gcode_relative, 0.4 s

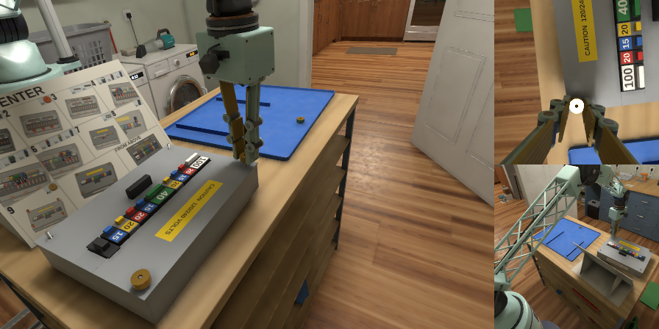R 1004 -36 994, 0 0 -100, -98 21 0, 24. Base. Camera 1305 -487 1312, -46 69 -55, 86 51 -9

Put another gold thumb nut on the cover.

G91 G1 X-0.3 Y-0.3 Z-8.0 A0.0 B0.0 C0.0 S0.3
